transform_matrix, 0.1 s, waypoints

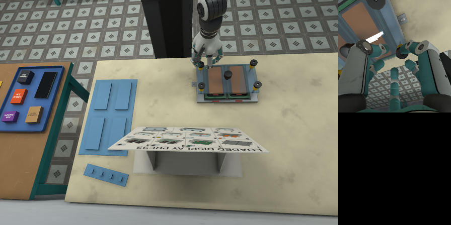R 426 186 110, 0 0 -100, -98 -19 0, 44, tips 0 -30 147, 29 -9 147, 18 24 146, -18 24 146, -29 -10 147. Base. Camera 930 109 739, -39 -10 -92, -3 99 -10
matrix: 0.190 -0.982 -0.001 0.426 -0.982 -0.190 0.005 0.186 -0.005 0.000 -1.000 0.110; gripper: 0.044; thumb: 0.000 -0.030 0.147; index: 0.029 -0.009 0.147; middle: 0.018 0.024 0.146; ring: -0.018 0.024 0.146; little: -0.029 -0.010 0.147
base: 0.000 0.000 0.000

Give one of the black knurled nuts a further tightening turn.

matrix: 0.269 -0.963 -0.003 0.461 -0.963 -0.269 0.001 0.256 -0.002 0.003 -1.000 0.118; index: 0.028 -0.009 0.146; little: -0.029 -0.010 0.146
